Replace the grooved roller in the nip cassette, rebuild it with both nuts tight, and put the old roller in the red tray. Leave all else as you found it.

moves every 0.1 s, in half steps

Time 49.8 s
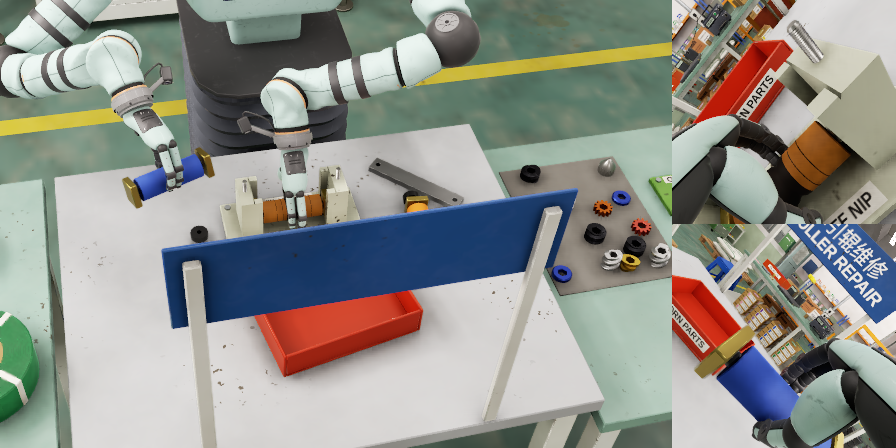C547 R450767522516595473549469419031t513517604i517560605m503560606e375767586 L498805542500600500477500597055t513494604i518427605m504427605e562734575

Lt500494500i500506500m500505500
Lt500494500m500505500
Lt500495500i500505500m500505500
Lt500496500i500505500m500505500
Lt500496500i500505500m500505500
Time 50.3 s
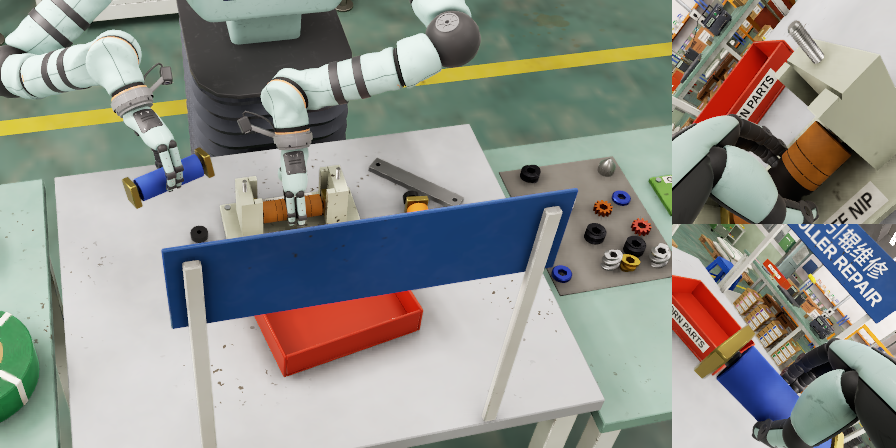C547 R450767522516595473549469419031t513517604i517560605m503560606e375767586 L498805542500600500477500597040t513487604i518435605m504434605e562734575

Lt500496500i500505500m500505500
Lt500496500i500505500m500505500
Lt500496500i500505500m500505500
Lt500501500i499500500m500502500
Lt500492499i499505499m500502499
Lt501482496i499511497m500505498
Lt502475493i500516496m500508497
hold
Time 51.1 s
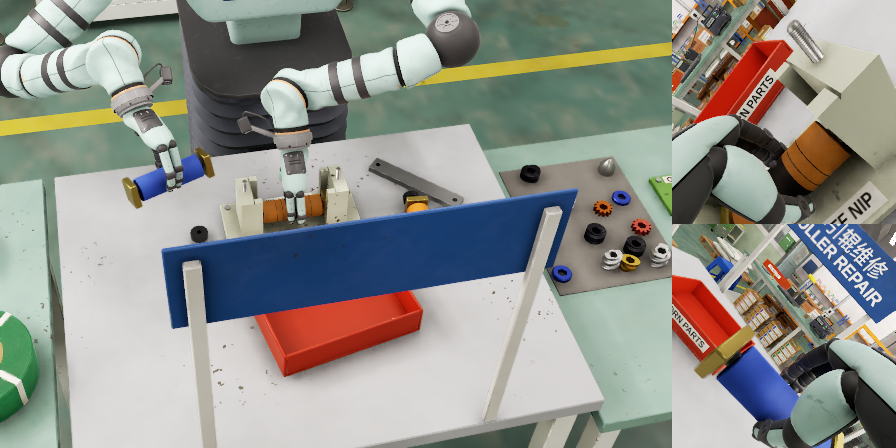C547 R450767522516595473549469419031t513517604i517560605m503560606e375767586 L498805542500600500477500597030t513482604i518440605m504440605e562734575

Lt502476493i500516495m500509497
hold
Lm500509498
Li499516496
hold
hold
L499496504
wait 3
L499494504
L502484502
L502476500
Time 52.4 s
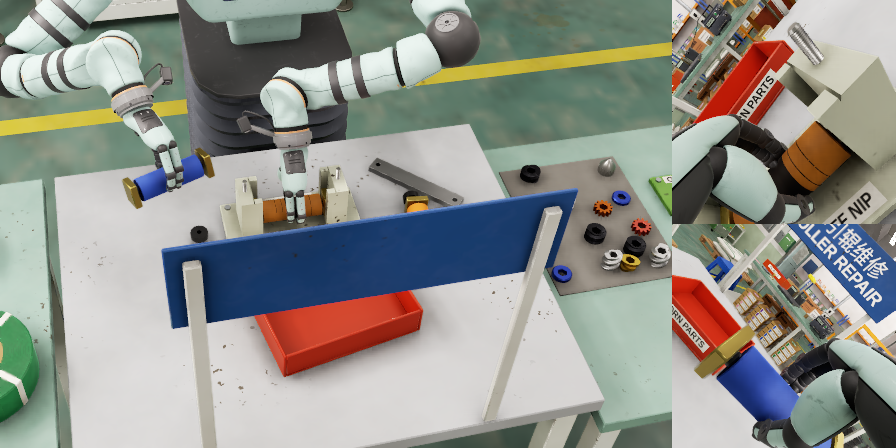C547 R450767522516595473549469419031t513517604i517560605m503560606e375767586 L498804542500600500477500597030t513482604i518440605m503440605e562734575

L501470504
L501470506
L499470504
L500468500
L500466502
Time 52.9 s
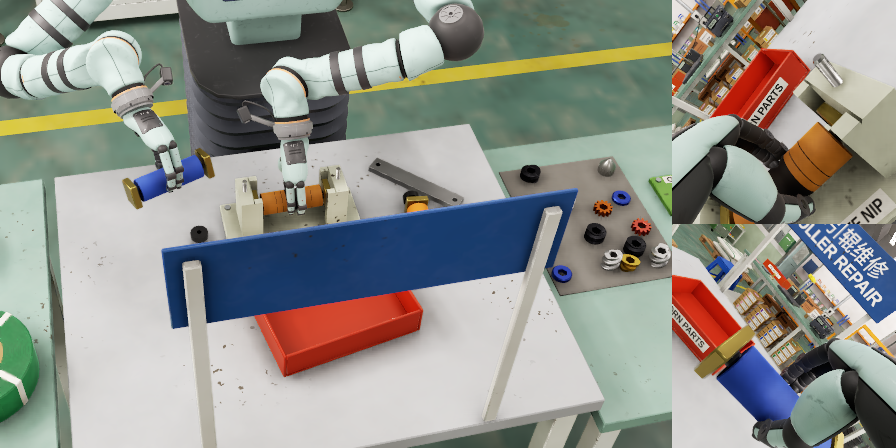C547 R450767522516595473549469419031t513517604i517560605m503560606e375767586 L498798542500600501477499597030t513483604i518440606m503440606e563730575

L499462506
L499456504
L502452500
L499450504
L499458506
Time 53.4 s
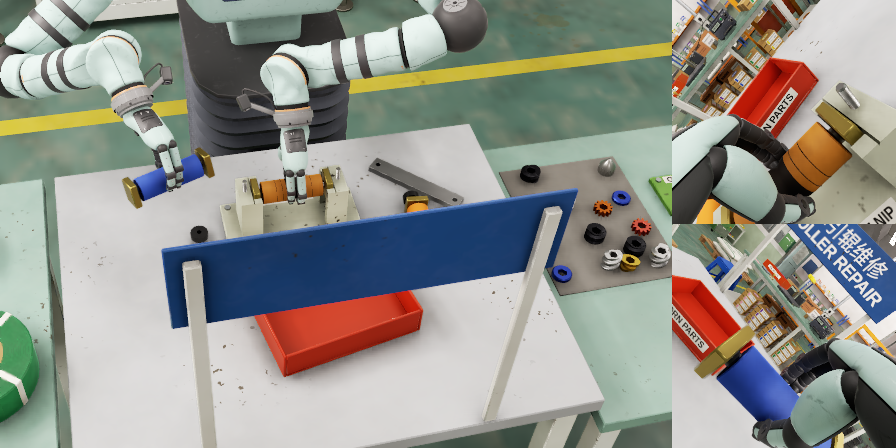C547 R450767522516595473549469419031t513517604i517559605m503560606e375767586 L498791542500600500477500597030t513483605i518440606m503440606e564724575

L501470504
L502468500
L502468502
L501470504
L501470504
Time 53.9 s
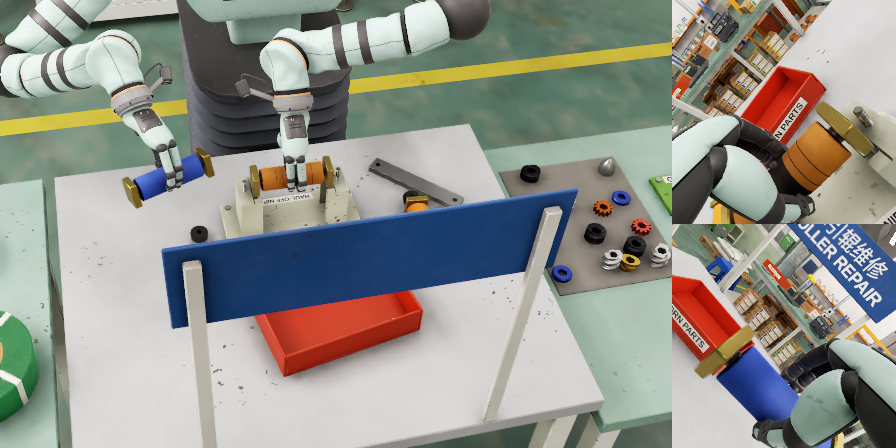C547 R450767522516595473549469419031t513517604i517560605m503560606e375767586 L498784542500600500477500597030t513482605i518440606m503440606e564719575

L501464504
L501466504
L502472502
L502482502
hold
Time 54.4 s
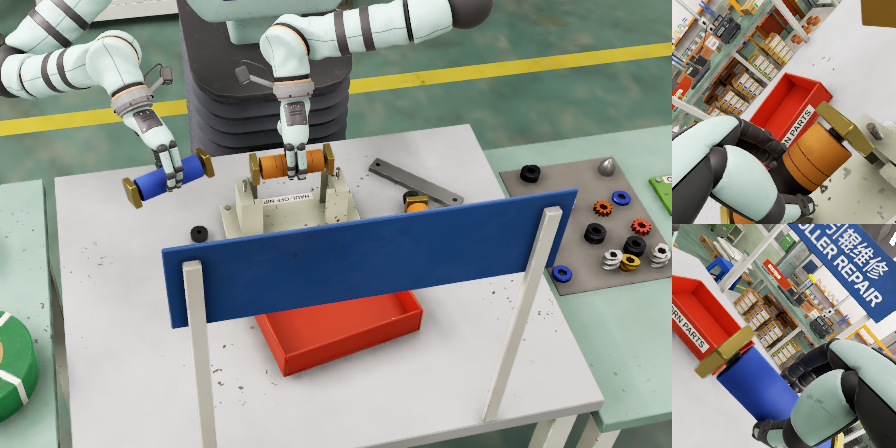C547 R450767522516595473549469419031t513517604i517560605m503560606e375767586 L498777542500600500477500597030t513482605i518440606m503440606e565715575

hold
hold
hold
L501496504
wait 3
L507492493
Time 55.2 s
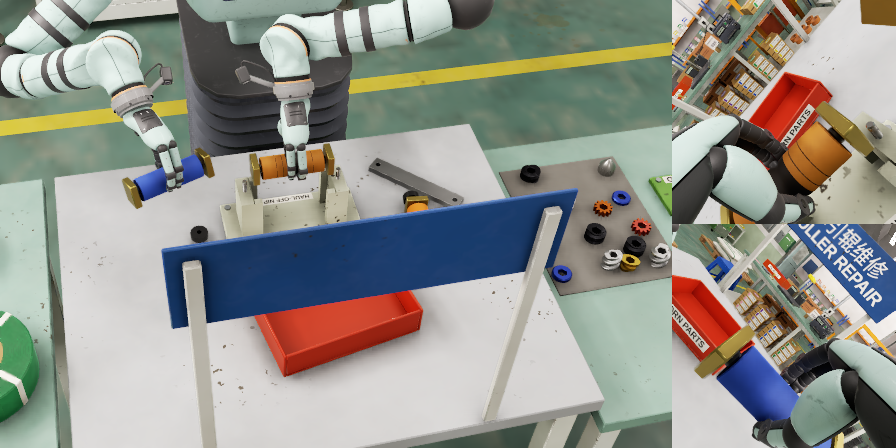C547 R450767522516595473549469419031t513517604i517560605m503560606e375767586 L498778542500600500477500597030t513482605i518440606m503440606e565715575

L513490480498498500500
L520486460494494499500
L527482439492494499500
L533482428492492499500
L533482426492492499500
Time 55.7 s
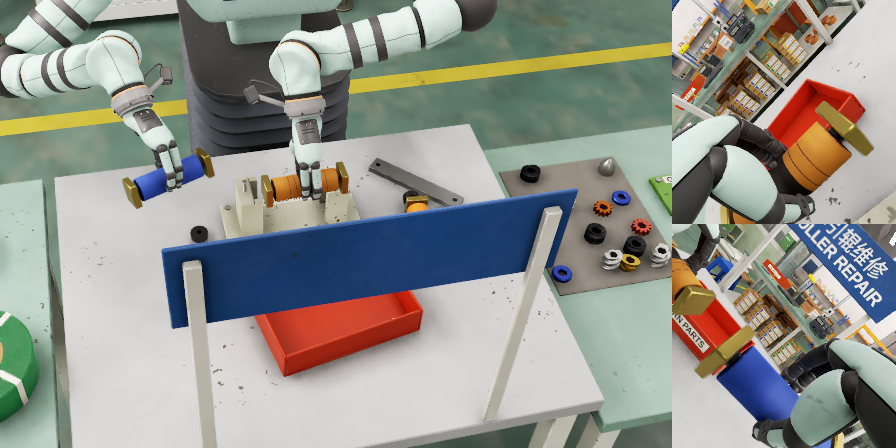C547 R450767522516595473549469419031t513517604i517560605m503560606e375767586 L504775526501600496472505596030t513482605i518440606m503440606e566716576

L527486441492494499500
L520490460494496499500
L514492476
L511494481496498499500
L514504472494496499500
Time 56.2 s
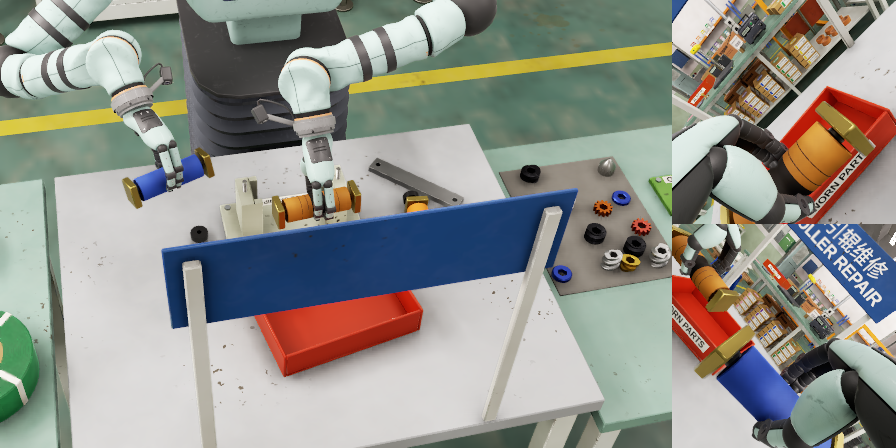C547 R450767522516595473549469419031t513517604i517560605m503560606e375767586 L508774515502600492468509594030t513482605i518440606m503440606e566718576

L520516456494494499500
L526530443494492497500
L530540434492492497500e473536492
L530544436490492499500e471538492
L526538445490494499500e471536494
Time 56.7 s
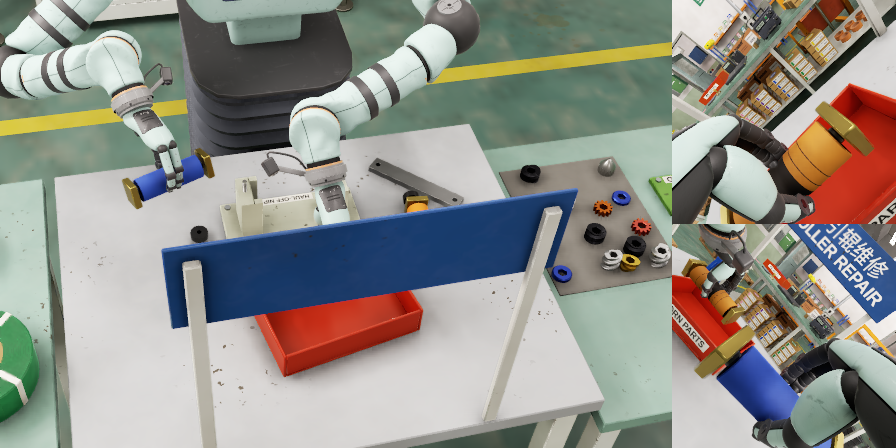C547 R450767522516595473549469419031t513517604i517560605m503560606e375767586 L515785498505599486462515591030t513482605i518440606m503440606e561726574

L520526462494496499500e475528494
L511512479496496499500e480518497
L505504495496498499500e488510498
L502496502
hold
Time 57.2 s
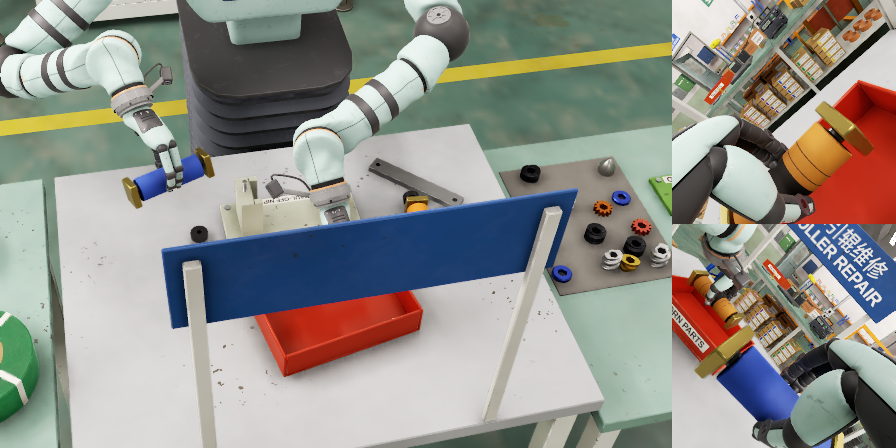C547 R450767522516595473549469419031t513517604i517560605m503560606e375767586 L517789493506599484460517590030t513482605i518440606m503440606e557730573

hold
L503502496
L504514488
L504534488
L505550491
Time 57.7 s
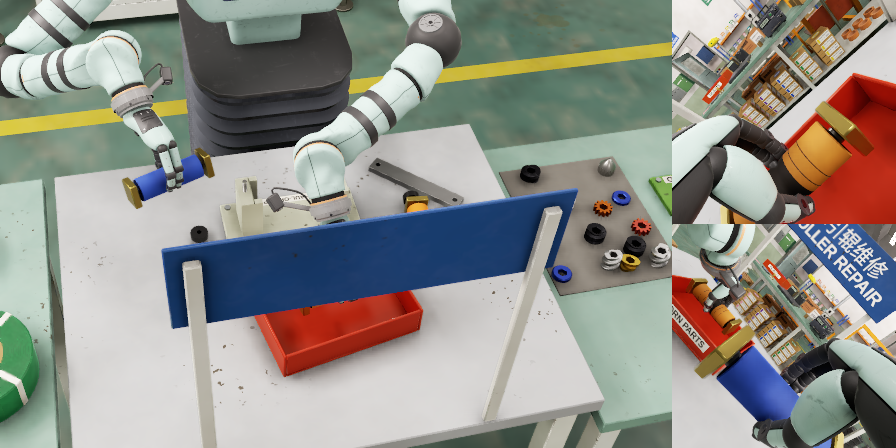C547 R450767522516595473549469419031t513517604i517560605m503560606e375767586 L518796490506599484460517590030t513482605i518440606m503440606e554734573

L505552497
L502546500
Rm501493498 L501530504
L501516504t502481495i499512497m500506498
L501504504t501494499i500504499m500502499
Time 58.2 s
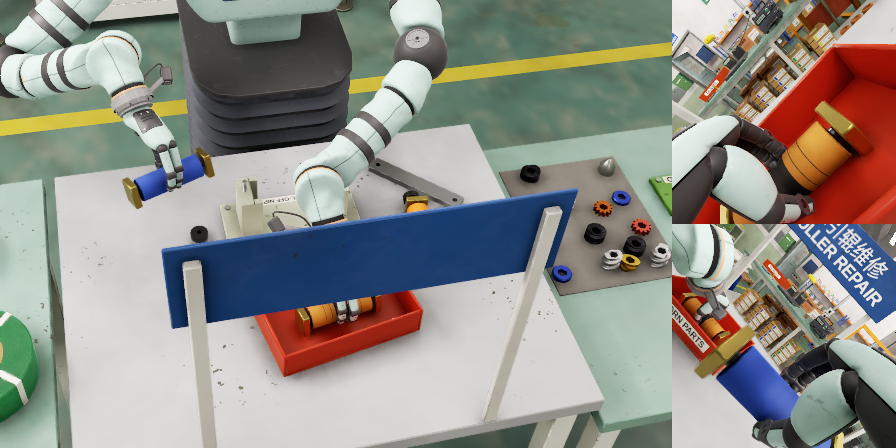C547 R450767522516595473549469419031t513517604i517559605m504560606e375767586 L518806489506598484460517590030t513482604i518440606m503439606e550742574

Lt500501500i500499500m500499500
Lt500502500m500499500
Lt500502500i500499500m500499500
Lt500503500i500499500m500498500
Lt500506500i500495500m500495500
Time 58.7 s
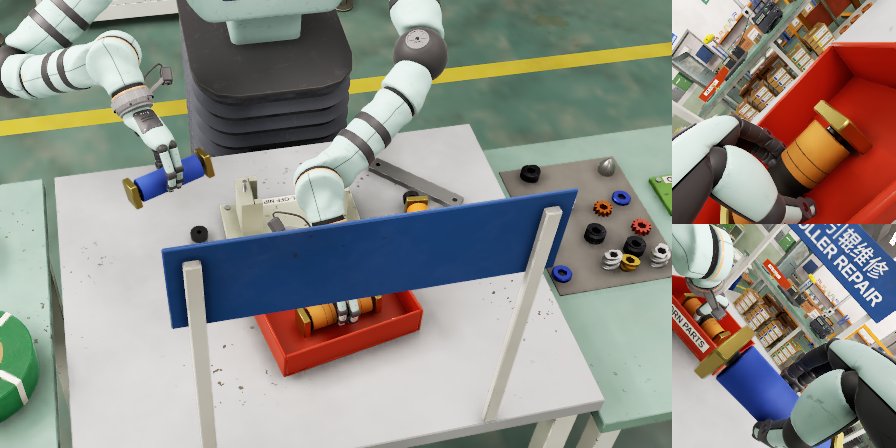C547 R450767522516595473549469419031t513517604i517559605m504560606e375767586 L518806489506599484460517590037t513485605i518436606m503436606e550742574

Lt500509500i500490499m500490499
Lt500506500i500491499m500492499
Li500495499m500496499
Li499500500m500501500
Li500502500
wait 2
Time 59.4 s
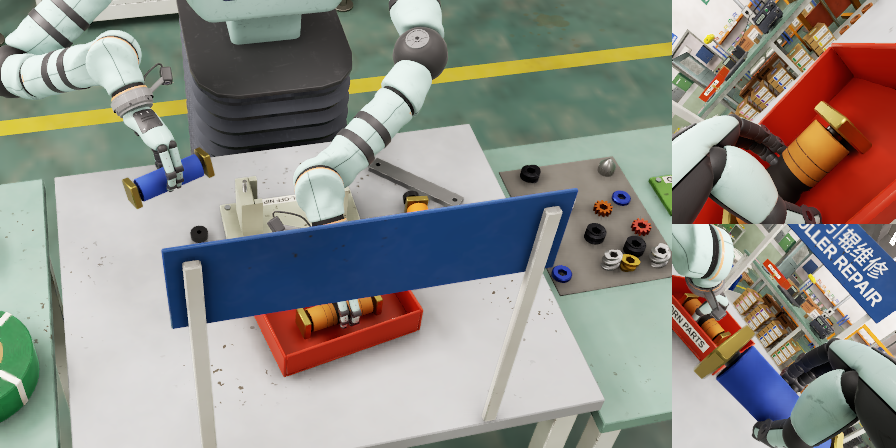C547 R450767522516595473549469419031t513517604i517559605m504560606e375767586 L518806489506598484460517590051t513492604i518429605m503429605e550742574

L501484504t500502500i500498500m500498500
L501470504
L502460502e507476495
L503454505500502500500m500499500e511470494
L508454513500510498500
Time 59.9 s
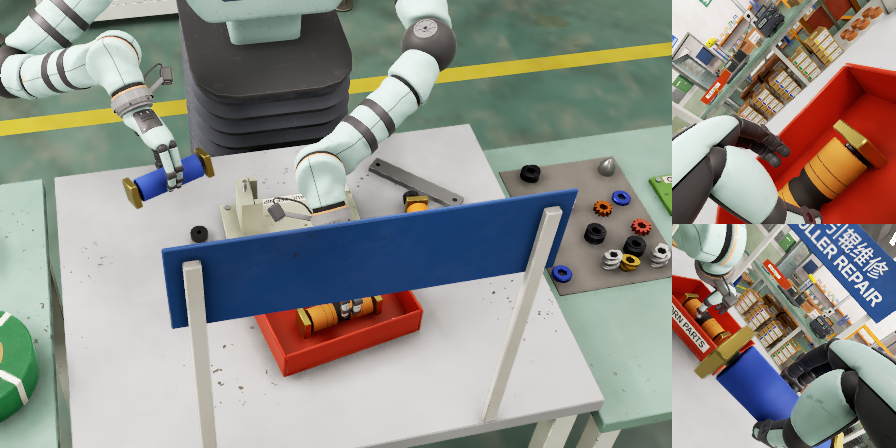C547 R450767522516595473549469419031t513517604i517559605m504560606e375767586 L518797490506598483462517591054t513494605i518427605m503427605e553737573

L517458525501522496500
L522468531499530494500
L523478534499534492500
L523484536501534492500
L523486536501534492500
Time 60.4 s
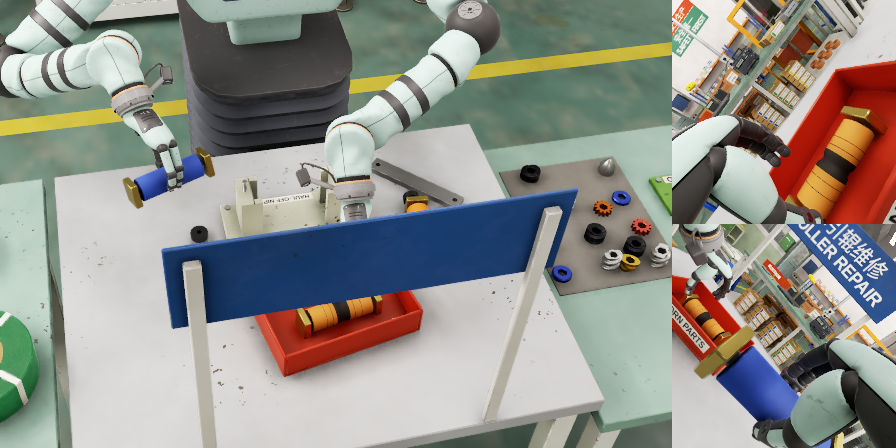C547 R450767522516595473549469419031t513517604i517559605m504560606e375767586 L524791498507598481491520598054t513494605i518427605m503427605e570730577

L525490538501536492500
L527492538501536492500e551480526
L525494538499534492500e545480525
L525494538499534492500
L523496534501532492500
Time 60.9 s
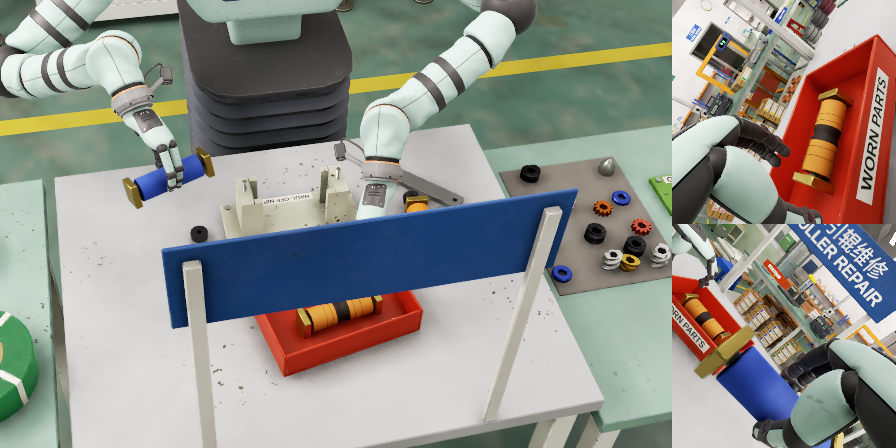C547 R450767522516595473549469419031t513517604i517559605m504560606e375768586 L531790507509597477526520595054t513494605i518427605m503427605e585724584

L520496527501526494500
L515498522501520496500
L513498522501520496500
L518496527501524494500
L523496534501530492500
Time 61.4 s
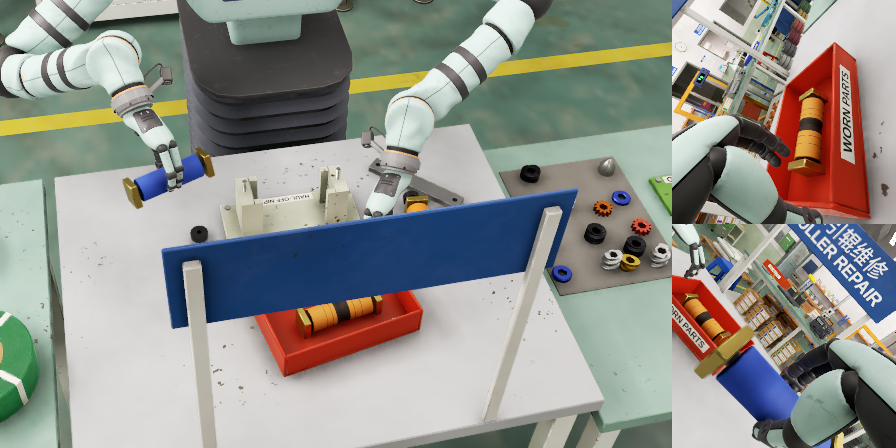C547 R450767522516595473549469419031t513517604i517559605m504560606e375767586 L535790514509597476548517586054t513494605i518427605m503427605e592721590

L525496538499534492500
L525498538499536494500
L525500538501536492500
L525498538501534490500
L523498538501534492500
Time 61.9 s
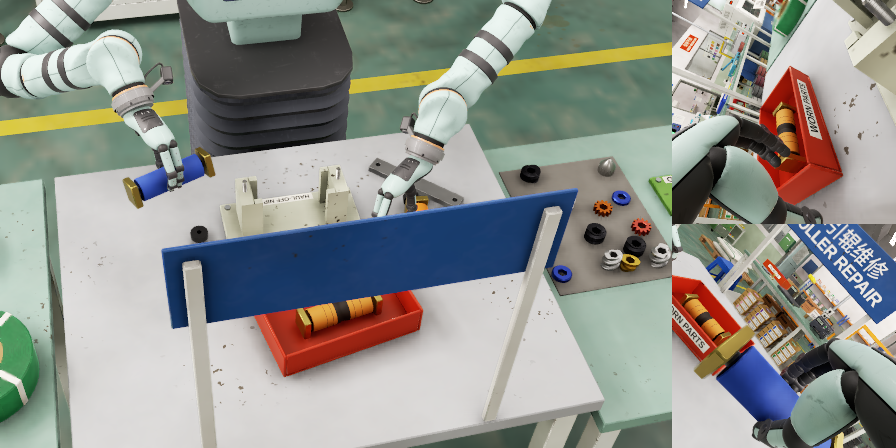C547 R450767522516595473549469419031t513517604i517559605m504560606e375767586 L542790523508596472575513565054t513494605i518427605m503427605e597712596

L523498538501536492500
L525496536499534492500
L525496536499534492500
L525498538501534490500e456442485
L525498538501534490500e471464492
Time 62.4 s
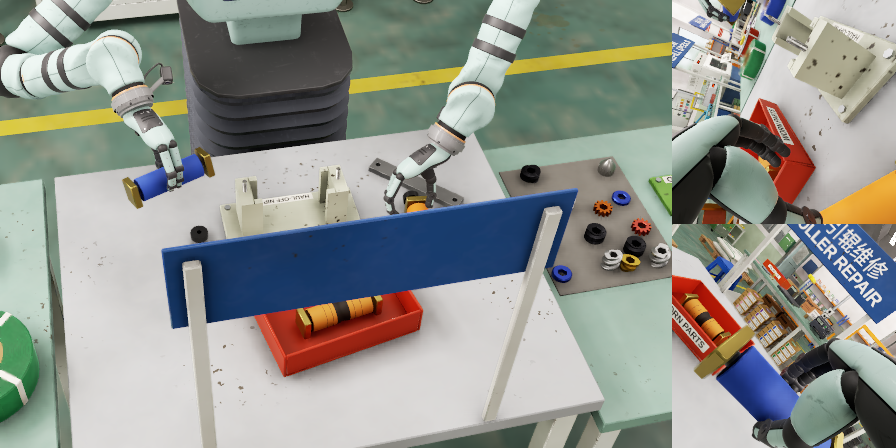C547 R450767522516595473549469419031t513517604i517559605m504560606e375767586 L549789533505595469593507537054t513494605i518427605m503427605e590694596

L525498538501536490500e482476497
L525498538501534490500e497486506
L522498531501530492500e505496507
L517498525501522494500e505500505
L510500516501512496500e504502503
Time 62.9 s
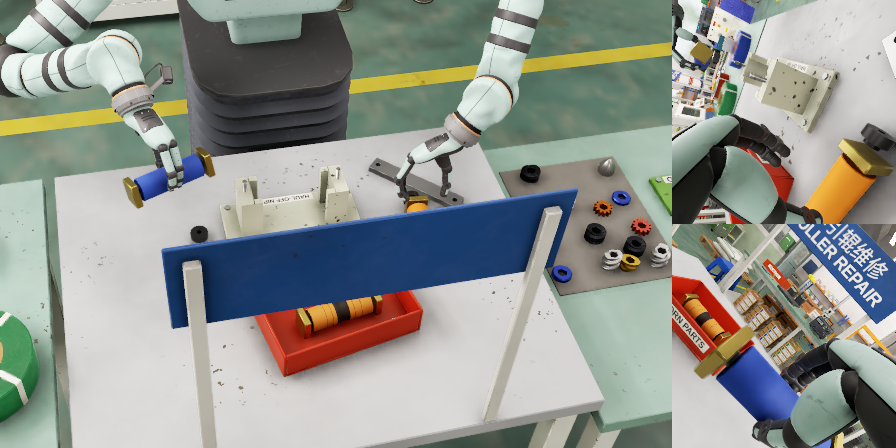C547 R450767522516595473549469419031t513517604i517559605m504560606e375767586 L555790541503595468599500511054t513494605i518427605m503427605e590691598

hold
hold
Rt503525492i500485496m499493498
hold
hold
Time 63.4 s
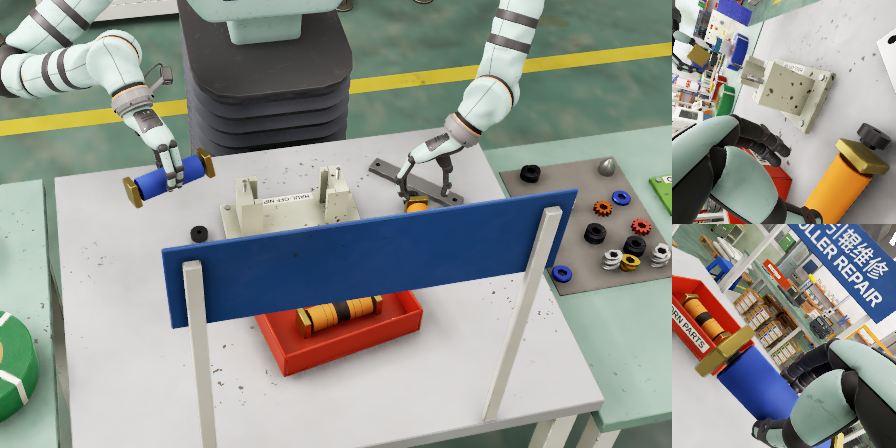C547 R450767522516595473549469419031t514517604i518560605m503560606e375767586 L555790541503595468600500510054t513494605i518427605m503427605e591691598

L498496502
hold
hold
hold
L501504492508500501500
L503514482516500502500e477520466
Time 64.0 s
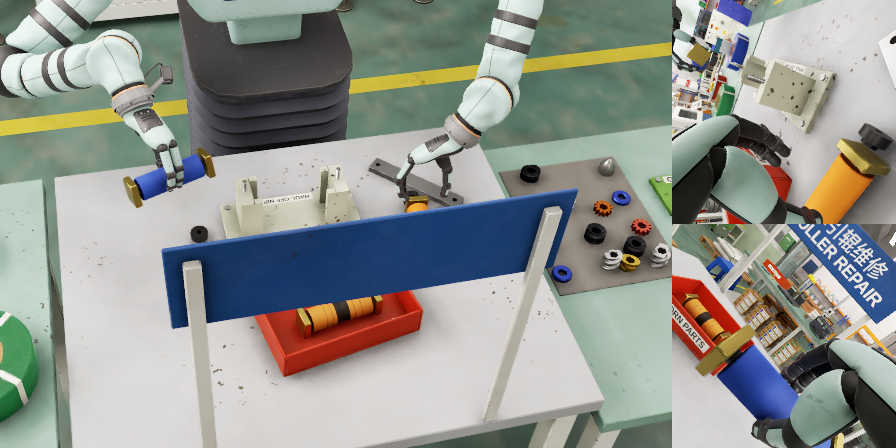C547 R450767522516595473549469419031t514517604i518560605m503560606e375767586 L555790540503596471600500510054t513494605i518427605m503427605e589691596

L502526470524500503500e470536455
L503538464532498503500e458552441
L502548474532498503500e465566448
Rt501525493i500484496 L499554490524500503500e485570467
L502544500514500502500e497562479
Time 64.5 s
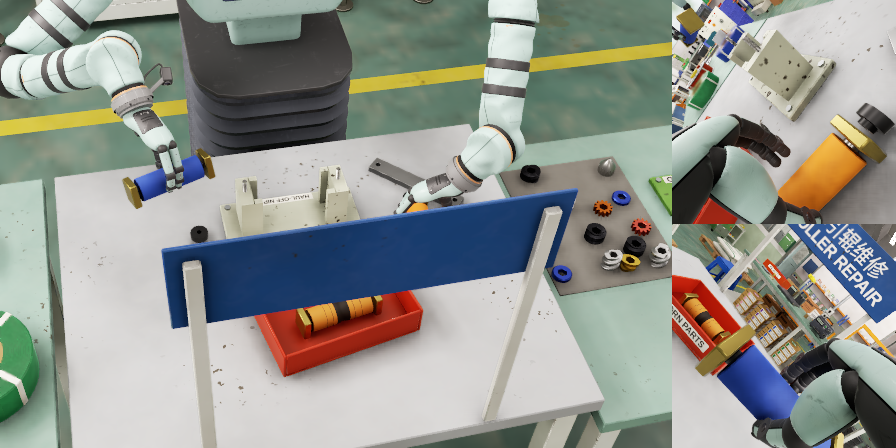C547 R450767522516595473549469419031t514517604i518560605m503560606e375767586 L555802533500600497599500510054t513494605i518427605m503427605e581706585

L502530502506500501500e507544495
L500512502502500500500
hold
hold
Lt500497500i500504500m500503500
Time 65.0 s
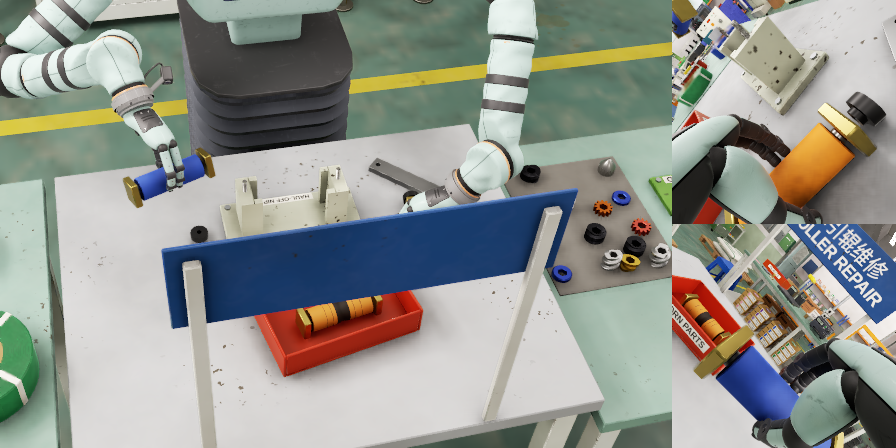C547 R450767522516595473549469419031t513517604i518560605m503560606e375767586 L555807533500600500599500510054t513494605i518427605m503427605e582711584

Lt500495500i500506500m500505500
L501498504m500505500
Lt500495500i500505500m500505500
Lt500496500i500505500m500505500
Lt500496500i500505500m500505500
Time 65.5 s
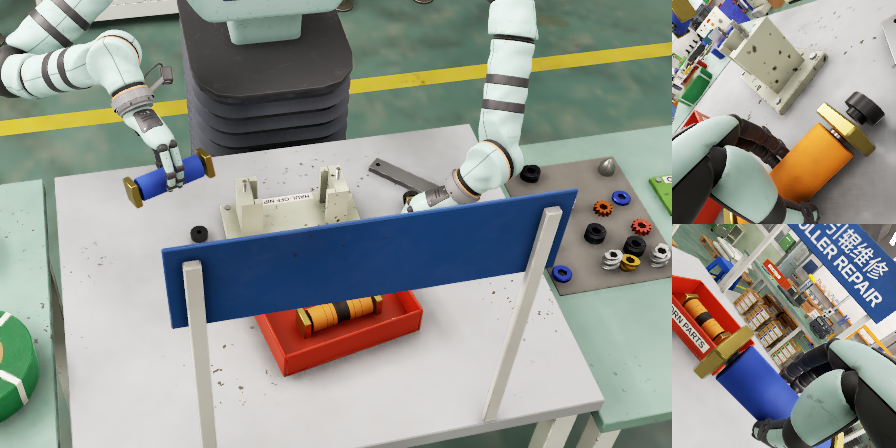C547 R450767522516595473549469419031t513517604i518560605m503560606e375767586 L555807534500600500599500510041t513488605i518435605m503434605e582711584

Lt500496500i500505500m500505500
Lt500496500i500505500m500505500
Lt500499500i500504500m500505500
Li500501500m500501500
Lt500490498i500505499m500502499
Lt501480495i499511497m500505498
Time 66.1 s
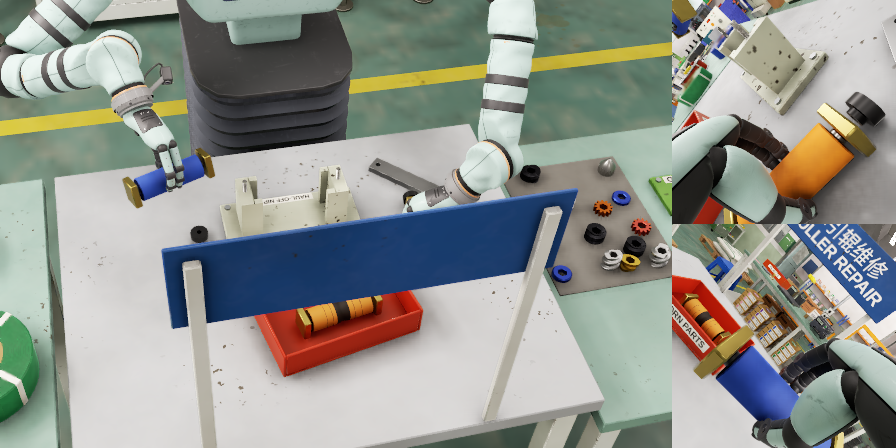C547 R450767522516595473549469419031t513517604i518560605m503560606e375767586 L555807534500600500599500510033t513485604i518439605m503439605e582711584

Lt502475493i499515496m500508497
hold
Lt502476494i500516496m501509498
hold
hold
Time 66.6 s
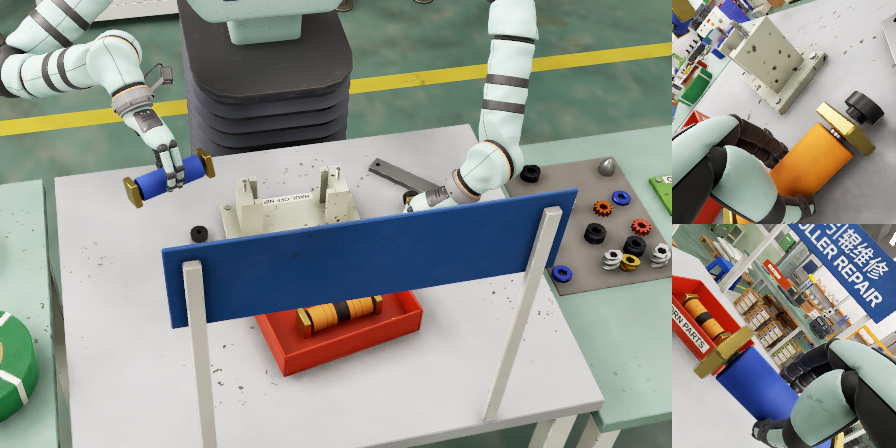C547 R450767522516595473549469419031t513517604i518560605m503560606e375767586 L555807534500600500599500510031t513484604i518440605m504440605e582711584

hold
L500494502
L500484502
L500470502e511490510
L499450504e519478519
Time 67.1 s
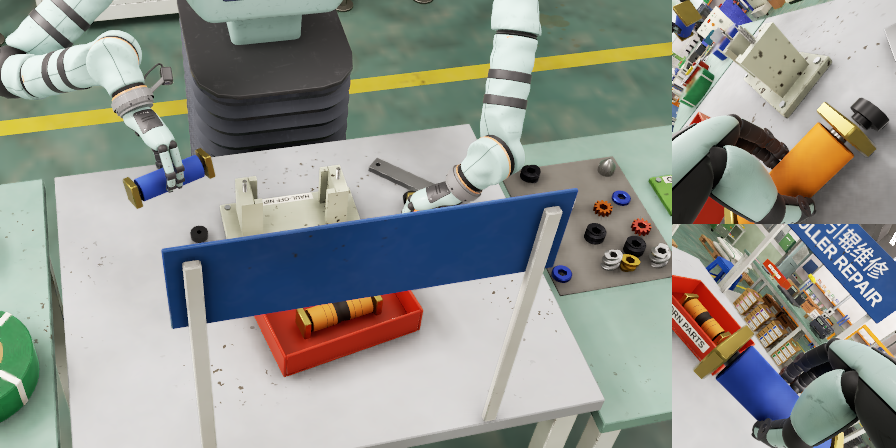C547 R450767522516595473549469419031t513517604i518560605m503560606e375767586 L555803533500600500599500510031t513484604i518440605m504440606e583709585

L499436504e519472521
L500442502e517480519
L500458502e510488512
L500478502e505498505
Re503498496 Le500504500
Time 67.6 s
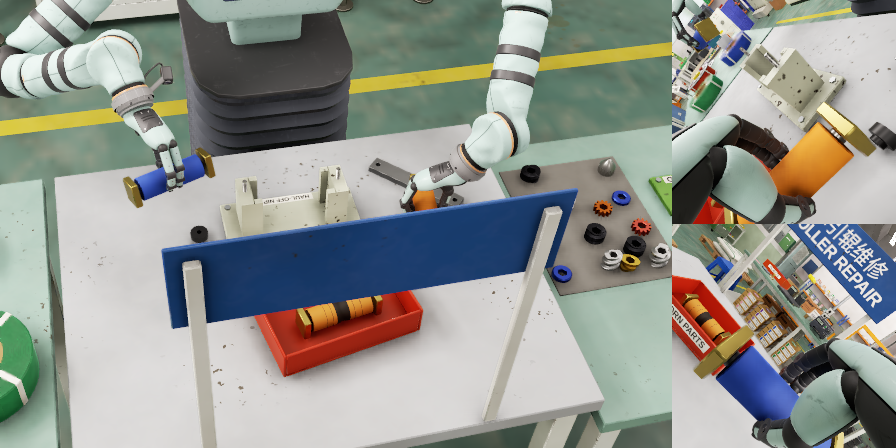C547 R450767522516595473549469419031t513517604i518560605m503560606e375768586 L555793534500600500599500510031t513484604i518440605m504440606e588704590

hold
hold
hold
hold
L497484504497492504500
L493470505497482510500e527500522
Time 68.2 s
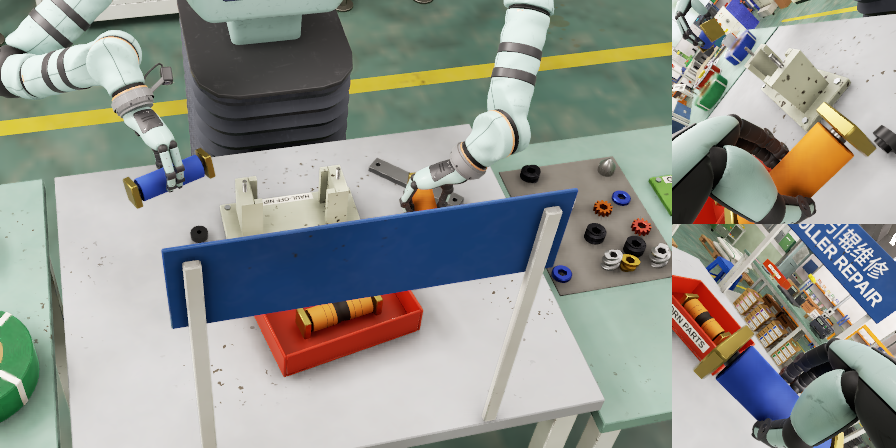C547 R450767522516595473549469419031t513517604i518560605m503560606e375767586 L554791533498600499599502514031t513484604i518440605m504440606e589703590

L487458506494476515500e536494531
L485452508491472517500
L481450507491468517500
L479452507493468517500
L475456508494468515500t503475493m500509497
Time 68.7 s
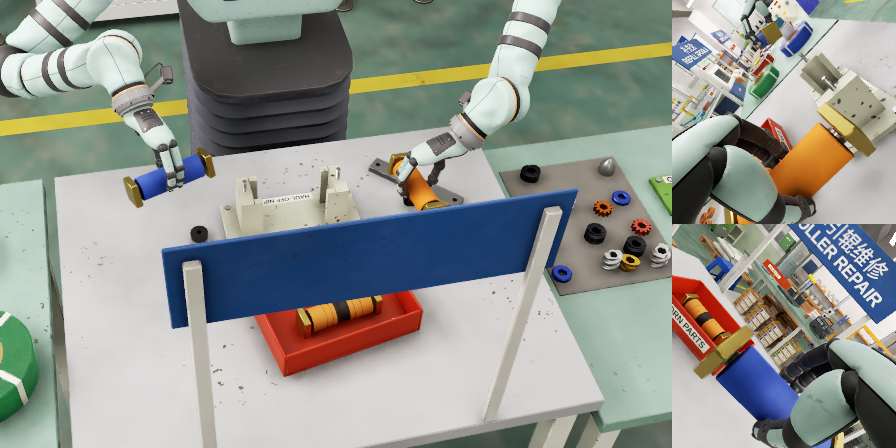C547 R450767522516595473549469419031t513517604i518560605m503560606e375767586 L549780535484598490589519541031t513484604i518440605m504440606e598699601

L471460508494468515500
L466464509494466513500
L460470510494466511500
L456474510495466509500
L452478509495464505500
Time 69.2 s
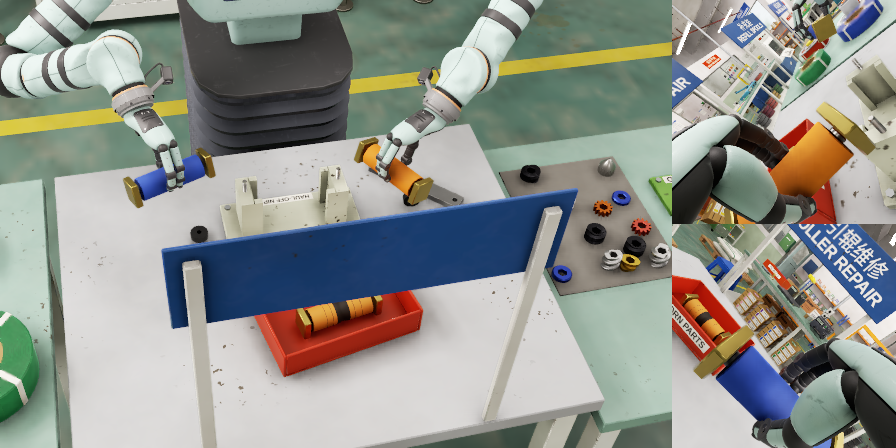C547 R450767522516595473549469419031t513517604i518560605m503560606e375767586 L538772536479595479568530567031t514484605i518440605m504440605e602697608

Rt501525492i499484495m501493498 L448484511497464504500
L446488510497464504500
L444490510498464502500
L440494509500464500500
L438496511500464500500
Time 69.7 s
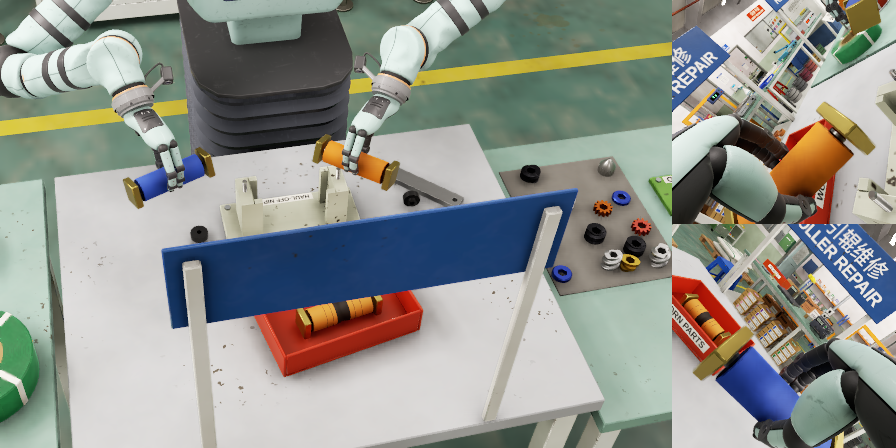C547 R450767522516595473549469419031t512517604i518560605m503561606e375767586 L522771538486595472540531586031t514484605i518440605m504440605e596697600

L438494511498464500500
L440494509498464500500
L440496509500464500500
L442498510502464498500
L446498508504464499500
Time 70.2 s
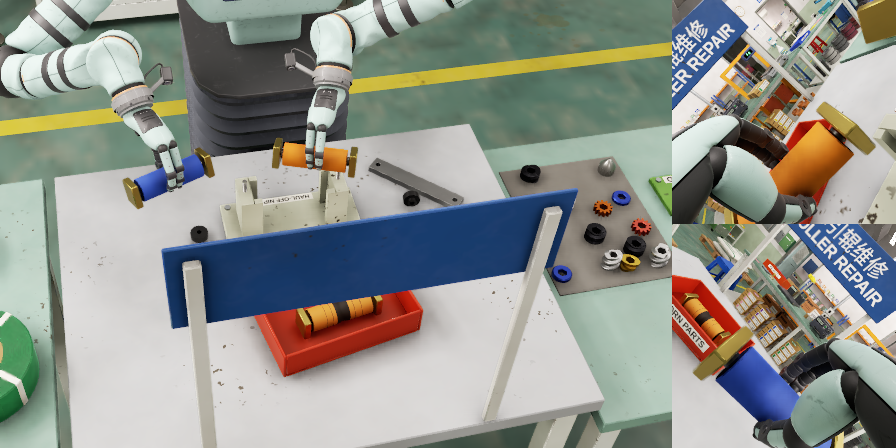C547 R450767522516595473549469419031t512517604i518560605m503561606e375767586 L506771541497596471509530595031t514484605i518440605m504440605e576699584

L450502507508466499500
L459506506514468500500e419490474
L473510504520472503500
L488514502526476504500
Rt503525493 L498522500530482504500
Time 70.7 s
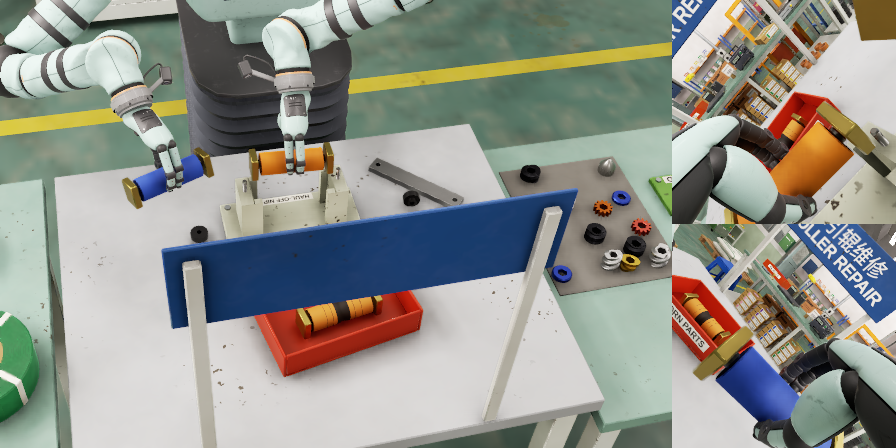C547 R450767522516595473549469419031t512517604i518560605m503561606e375767586 L498776542502599489482511598031t514484605i518440605m504440605e558698577

L500524498530486504500
L502524500518492503500
L502522502
L502510502
L502498502
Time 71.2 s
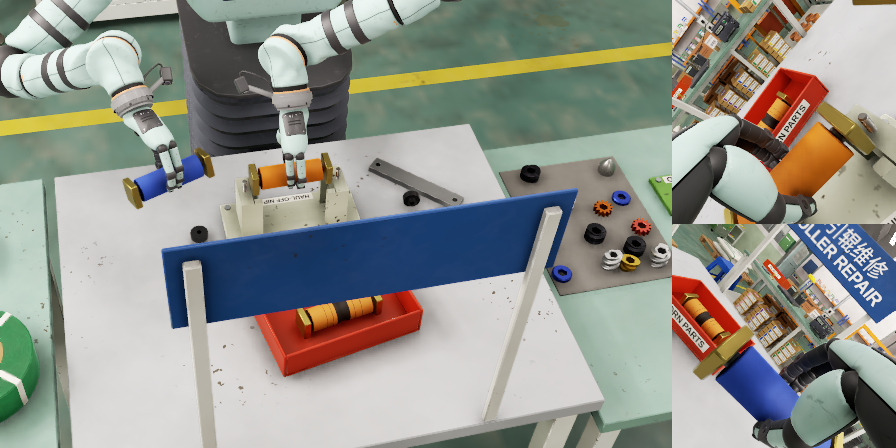C547 R450767522516595473549469419031t513517604i518560605m503560606e375767586 L498782542501600500477500597031t514484605i518440605m504440605e557702576

hold
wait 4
L503496505
hold
hold
hold
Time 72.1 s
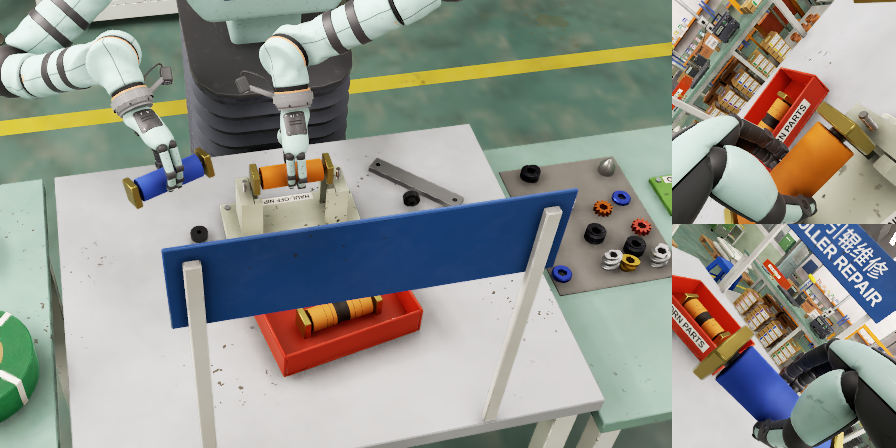C547 R450767522516595473549469419031t513517604i518560605m503560606e375767586 L498782542501600500477500597031t514484605i518440605m504440605e557702576

L502498502500502502500
Rt504525492i499483495 L503500505500504502500
L503502505
L501502504
L499502504
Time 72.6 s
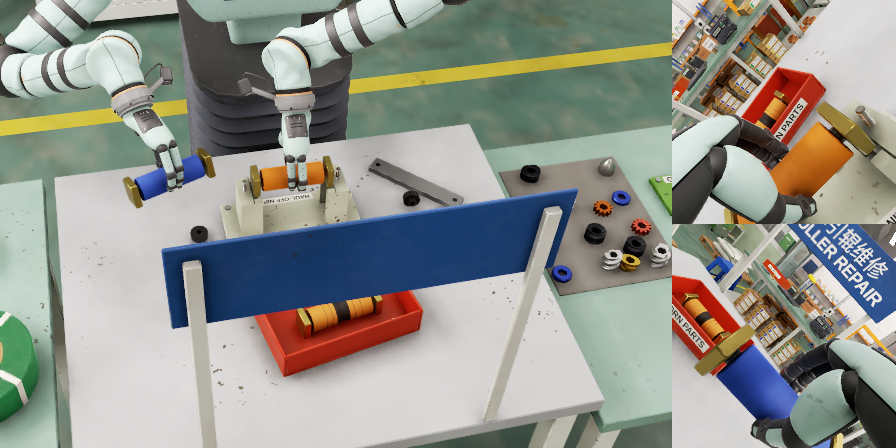C547 R450767522516595473549469419031t515517604i518560605m503560606e375767586 L498784542500600500479500598031t514484605i518440605m504440605e558704576

L502502502t501475493
L502502502
L501500504
L501500504
L502502502
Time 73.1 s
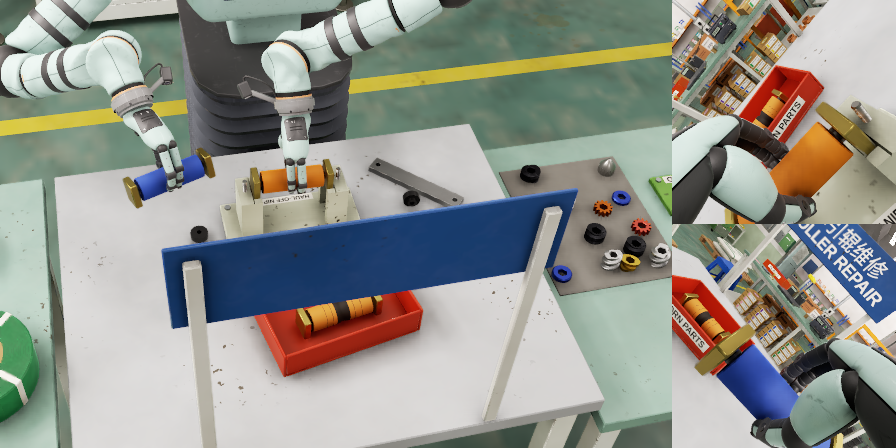C547 R450767522516595473549469419031t515517604i518560605m503560606e375767586 L498786542500600500479500598031t513484605i518440605m504440605e558705575

hold
Rt501525493
hold
hold
hold
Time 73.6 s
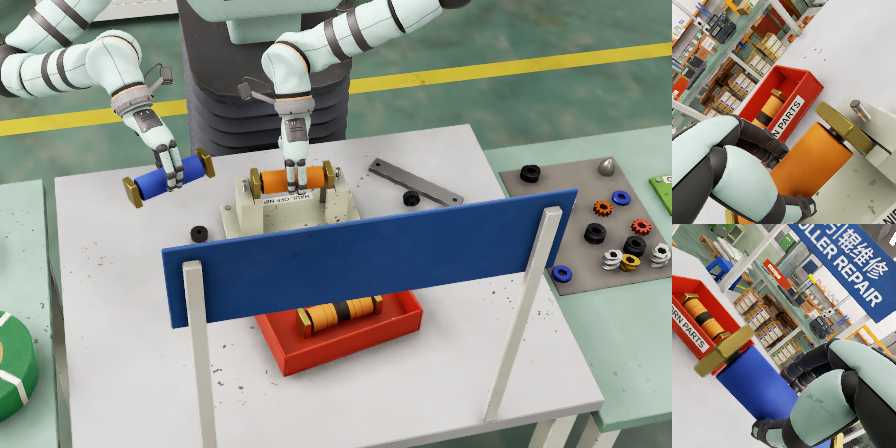C547 R450767522516595473549469419031t514517604i518560605m503560606e375767586 L498786542500600500479500598031t513484605i518440605m504440605e558706575

L504496503
L502498502502500498500
L499500504503500496500
L499500504501500496500
L501502504
